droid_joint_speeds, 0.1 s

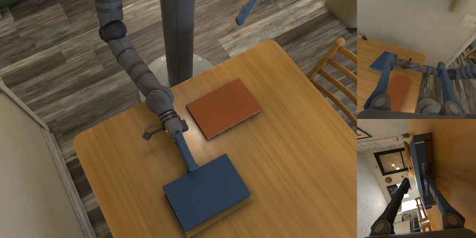R joints 18 9 -23 79 -16 -17 131, 732 -128 814, 96 20 -18, -18 -3 -98, 41. L joints 51 43 -30 140 -127 78 -6, 428 26 1182, 40 -83 -40, -90 -43 0, 124. Camera 994 -210 1806, -40 7 -91, 24 97 -3

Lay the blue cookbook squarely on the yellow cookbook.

[0.06, -0.02, 0.01, -0.09, 0.01, 0.04, -0.03, 0.67, 0.00, 0.00, 0.00, 0.01, 0.00, 0.00, 0.01, 0.00]
